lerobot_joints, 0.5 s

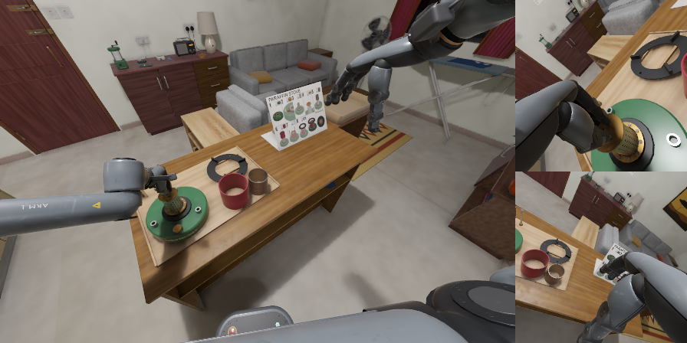R joints 36 91 6 114 -83 91 -157, 439 -244 486, 0 0 -100, 97 25 0, 96, tips 17 -13 122, 29 106 123, 6 107 125, -18 107 121. L joints 90 90 -117 132 35 -52 99, 527 260 179, 0 0 -100, -98 -21 0, 5, tips 17 -32 123, 24 -53 125, 6 -55 124, -14 -42 56. Torso joints 705. Camera 129 -10 659, 68 -8 -73, -12 -99 0
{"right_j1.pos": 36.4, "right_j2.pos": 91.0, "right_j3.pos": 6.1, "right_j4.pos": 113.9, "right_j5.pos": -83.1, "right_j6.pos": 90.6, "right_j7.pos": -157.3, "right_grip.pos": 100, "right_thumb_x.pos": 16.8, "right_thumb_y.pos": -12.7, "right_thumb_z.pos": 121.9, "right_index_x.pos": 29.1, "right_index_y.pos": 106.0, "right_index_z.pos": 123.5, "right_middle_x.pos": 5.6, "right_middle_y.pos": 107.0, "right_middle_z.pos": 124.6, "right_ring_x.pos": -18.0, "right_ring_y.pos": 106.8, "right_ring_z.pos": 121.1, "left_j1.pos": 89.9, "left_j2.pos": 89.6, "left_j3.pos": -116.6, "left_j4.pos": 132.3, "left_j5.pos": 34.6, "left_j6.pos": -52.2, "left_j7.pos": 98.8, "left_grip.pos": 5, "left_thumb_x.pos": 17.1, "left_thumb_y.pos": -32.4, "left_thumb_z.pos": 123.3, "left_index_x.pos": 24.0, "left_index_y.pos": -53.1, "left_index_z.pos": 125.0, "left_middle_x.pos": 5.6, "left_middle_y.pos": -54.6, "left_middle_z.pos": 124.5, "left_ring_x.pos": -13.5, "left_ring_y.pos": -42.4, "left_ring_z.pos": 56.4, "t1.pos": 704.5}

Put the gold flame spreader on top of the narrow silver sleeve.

{"right_j1.pos": 36.6, "right_j2.pos": 91.0, "right_j3.pos": 5.7, "right_j4.pos": 113.8, "right_j5.pos": -83.1, "right_j6.pos": 90.5, "right_j7.pos": -157.3, "right_grip.pos": 100, "right_thumb_x.pos": 16.8, "right_thumb_y.pos": -12.7, "right_thumb_z.pos": 121.9, "right_index_x.pos": 29.1, "right_index_y.pos": 105.9, "right_index_z.pos": 123.5, "right_middle_x.pos": 5.6, "right_middle_y.pos": 107.0, "right_middle_z.pos": 124.6, "right_ring_x.pos": -18.0, "right_ring_y.pos": 106.8, "right_ring_z.pos": 121.1, "left_j1.pos": 88.8, "left_j2.pos": 88.8, "left_j3.pos": -116.7, "left_j4.pos": 131.5, "left_j5.pos": 33.4, "left_j6.pos": -51.7, "left_j7.pos": 99.7, "left_grip.pos": 0, "left_thumb_x.pos": 18.8, "left_thumb_y.pos": -47.4, "left_thumb_z.pos": 118.3, "left_index_x.pos": 23.1, "left_index_y.pos": -45.4, "left_index_z.pos": 121.4, "left_middle_x.pos": 5.6, "left_middle_y.pos": -46.0, "left_middle_z.pos": 120.4, "left_ring_x.pos": -13.4, "left_ring_y.pos": -42.1, "left_ring_z.pos": 56.5, "t1.pos": 704.5}
